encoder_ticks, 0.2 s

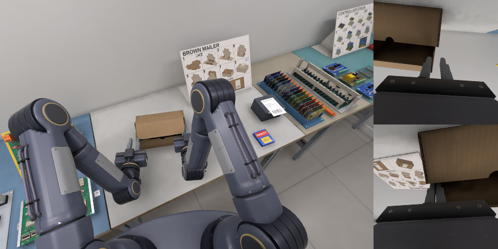R joints -20 72 -7 121 20 -94 172, 531 -87 898, 99 -2 -11, 2 100 2, 2. L joints 5 65 6 134 -2 -99 154, 485 131 911, 98 -7 -17, 7 100 -1, 20. Torso joints 538. Base. Head -10 52. Camera 48 -14 1545, 60 -11 -79, -17 -98 0
1821,2864,1967,3426,2274,977,4004,2,2109,2785,2115,3578,2021,927,3804,20,538,0,0,2048,1934,2639

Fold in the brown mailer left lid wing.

1822,2865,1967,3425,2274,974,4006,0,2205,2578,2087,3615,1832,1239,3805,0,538,0,0,2048,1932,2639
